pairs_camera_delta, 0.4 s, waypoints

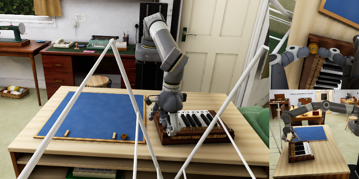R 128 158 870, -4 91 42, -27 -41 87, 18, tips 0 -23 158, 30 100 175, 0 18 160, -30 101 174. Base. Camera 570, 3 -91 -42

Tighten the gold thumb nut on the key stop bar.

position x=-1 y=+1 z=+1 rotation rx=+0.2 ry=-0.4 rz=-0.1 grip=+3 thumb thumb_x=+0 thumb_y=-2 thumb_z=+0 index index_x=+0 index_y=+0 index_z=+0 middle middle_x=+0 middle_y=+2 middle_z=+0 ring ring_x=+0 ring_y=+0 ring_z=+0 | base forward=+0 left=+0 turn_left=+0.0
